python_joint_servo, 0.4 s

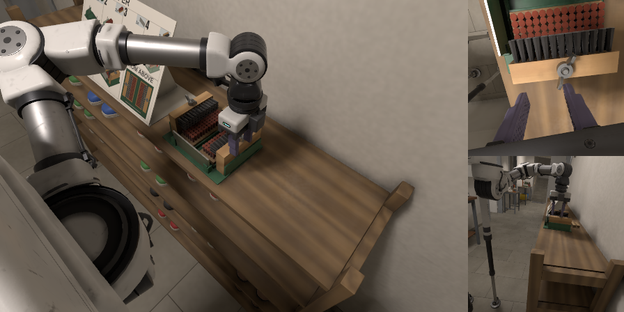R joints -78 108 77 127 68 88 35, 601 62 112, 1 -1 -100, 100 8 1, 44. Torso joints 687. Base. Camera 265 -187 595, 48 38 -79, 66 -75 4
arm.servo_j([-1.357, 1.894, 1.345, 2.211, 1.180, 1.538, 0.608])
arm.gripper.move(0.044)
torso.move(0.687)
base.move(0.000, 0.000, 0.000)

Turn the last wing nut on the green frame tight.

arm.servo_j([-1.461, 1.903, 1.354, 2.200, 1.175, 1.530, 0.494])
